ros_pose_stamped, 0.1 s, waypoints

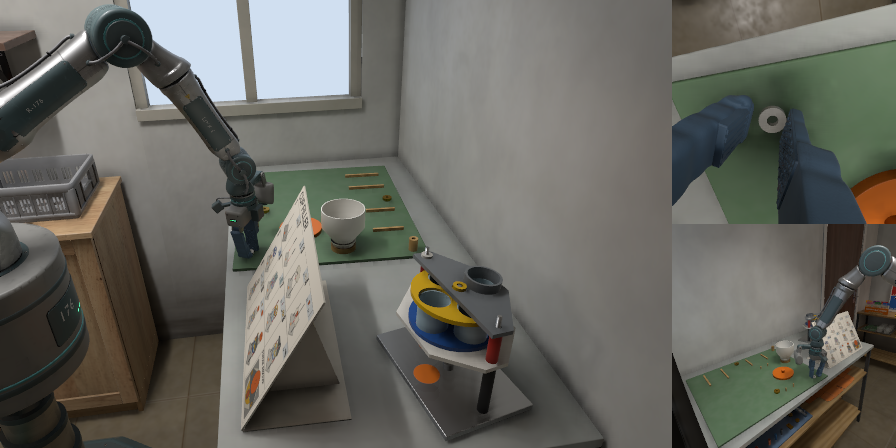R 547 254 24, 5 8 -100, 47 88 9, 26. Base. Camera 614 -913 733, 12 86 -49, 99 -15 -1
pose: {position: {x: 0.5474, y: 0.2544, z: 0.0242}, orientation: {x: 0.245, y: 0.968, z: 0.045, w: 0.012}}
gripper: {position: 0.0260}
base: {forward: 0.0000, left: 0.0000, turn_left: 0.000}

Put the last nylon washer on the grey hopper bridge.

pose: {position: {x: 0.5367, y: 0.2354, z: 0.0238}, orientation: {x: 0.185, y: 0.982, z: 0.041, w: 0.008}}
base: {forward: 0.0003, left: 0.0002, turn_left: 0.000}
